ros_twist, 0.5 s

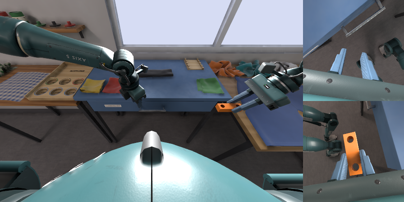R 353 -319 902, 1 57 -82, 100 0 2, 27. L 413 68 854, 13 -7 -99, -75 -66 -5, 33. Base. Head 0 49. Camera 108 0 1212, 66 0 -75, 0 -100 0

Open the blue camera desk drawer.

right_twist: {linear: {x: 0.000, y: 0.000, z: 0.000}, angular: {x: 0.00, y: 0.00, z: 0.00}}
right_gripper: {position: 0.001}
left_twist: {linear: {x: 0.015, y: -0.045, z: -0.057}, angular: {x: 0.16, y: -0.21, z: -0.55}}
left_gripper: {position: 0.030}
cmd_vel: {linear: {x: 0.000, y: 0.000}, angular: {z: 0.000}}
head: {pan: 0.00, tilt: 0.00}
